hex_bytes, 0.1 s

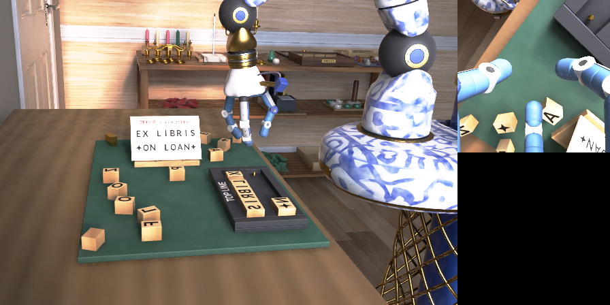R 58 293 1011, 15 99 5, -92 16 -36, 46, tips 0 -31 146, 27 15 147, -27 16 146. Base. Camera 377, 1 32 95, 100 -5 0

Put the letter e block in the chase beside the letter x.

7798047FA7DF8459DEADD800800800800800800800800800800800800
